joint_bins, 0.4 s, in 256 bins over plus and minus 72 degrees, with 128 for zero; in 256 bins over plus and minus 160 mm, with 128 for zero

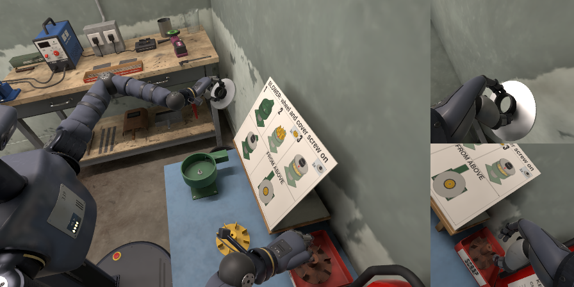R joints 77 45 -70 87 52 -46 21, 722 -208 120, 42 0 -91, 82 42 38, 38, tips 15 20 124, 24 73 125, 6 73 125, -10 40 66, -21 39 59. L joints 117 70 -122 106 14 -69 110, 641 481 194, 64 29 -71, -47 -59 -66, 46, tips 15 -16 124, 23 -77 125, 6 -77 125, -10 -43 56, -22 -42 51. Torso joints 573. Base. Camera 555 -423 779, 2 71 -70, 98 -15 -12

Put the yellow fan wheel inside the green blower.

128 144 119 156 131 149 104 100 128 128 128 128 128 128 128 128 128 128 128 128 128 128 128 128 128 128 127 128 128 128 83 128 128 128 128 128 128 128 128 128 128 128 128 128 128 128 128 128 128 128
